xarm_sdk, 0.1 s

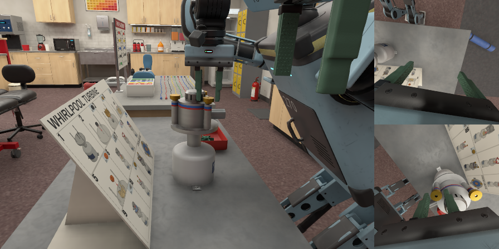R 376 96 251, -1 0 -100, 99 -15 -1, 35. L 295 417 348, 0 0 -100, 0 100 0, 110. Base. Camera 408 682 375, 3 -95 -32, -100 -4 1
right.set_servo_cartesian([376.1, 95.7, 250.9, -179.4, -0.2, 81.4])
right.set_gripper_position(269)
left.set_servo_cartesian([295.0, 417.4, 348.1, 180.0, 0.1, -179.9])
left.set_gripper_position(850)
base.move(0.0, 0.0, 0.0)

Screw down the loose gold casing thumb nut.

right.set_servo_cartesian([375.9, 95.7, 250.9, -179.4, -0.2, 81.2])
left.set_servo_cartesian([294.7, 417.5, 347.9, 180.0, 0.0, -179.9])
base.move(-0.1, 0.0, 0.0)
